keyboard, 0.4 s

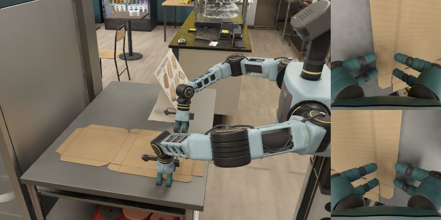R 71 770 1135, -8 94 -32, 21 33 92, 30, tips 19 -23 109, 19 23 109, -19 23 109, -19 -22 109. L 9 770 863, 7 94 33, 21 -34 92, 30, tips 19 22 109, 19 -23 109, -19 -23 109, -19 22 109. Base. Camera 771, 0 48 88, 100 0 0

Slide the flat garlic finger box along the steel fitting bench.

R> d76 r1 s18 x1 index 0 -1 0 L> d79 r2 s18 q1
